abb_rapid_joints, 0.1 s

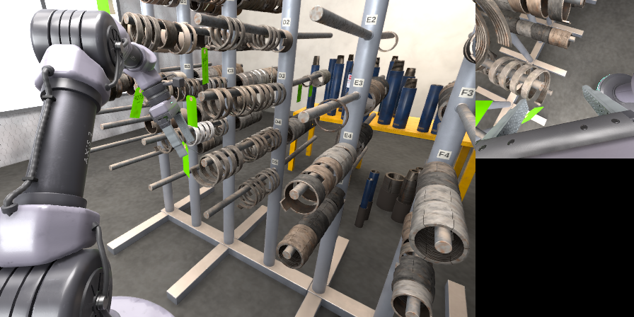R joints -4 37 67 -55 96 73, 574 -72 1034, -2 -43 -90, -100 4 0, 110. Torso joints 56. Camera -164 -201 1322, 91 -4 -41, -3 -100 2
MoveAbsJ [-4.1,36.8,67.3,-54.7,96.2,72.5], vmax, fine, tool0;
g_MoveTo 110.0;
Set_torso [56.3];

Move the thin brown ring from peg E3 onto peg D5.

MoveAbsJ [-4.2,33.1,69.8,-59.2,98.7,66.3], vmax, fine, tool0;
g_MoveTo 70.0;
